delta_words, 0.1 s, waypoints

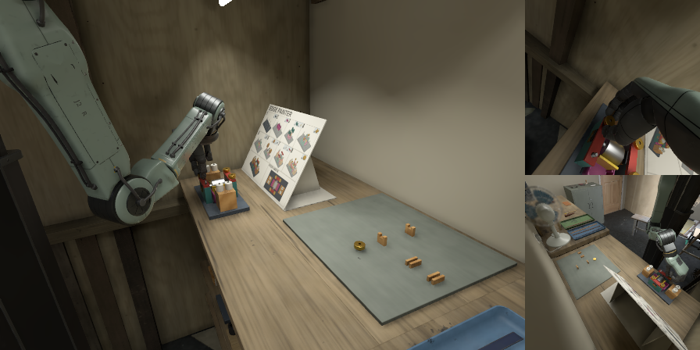R -230 346 943, -1 100 3, -44 -4 90, 21, tips 21 35 149, 31 75 150, 8 74 150, -13 49 80. Base. Camera 1277, -2 37 93, 100 7 0

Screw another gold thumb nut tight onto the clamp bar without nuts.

R cw 5 close 11t500509497i500494498m500493497r500500499 B500500500
